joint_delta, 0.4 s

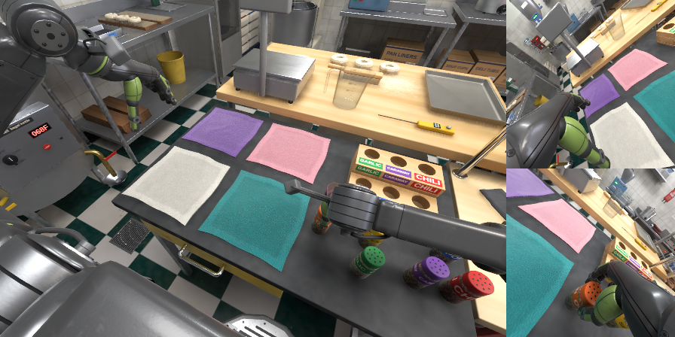R joints 75 23 -91 118 -143 94 -86, 427 -16 917, 0 0 -100, 100 -1 0, 40, tips 15 17 125, 24 72 126, 6 72 126, -10 40 66, -21 39 59. L joints -1 81 35 120 82 -91 25, 380 416 1128, 0 0 -100, -100 0 0, 96, tips 15 12 123, 21 -106 124, 4 -106 125, -13 -107 122, -28 -104 102. Torso joints 438. Base. Head 25 48. Camera 94 36 1405, 61 28 -74, 42 -91 0

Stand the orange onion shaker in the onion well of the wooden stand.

R500500500500500500500483t502519496i499492498m500492497r500500498l500500498 B500500500
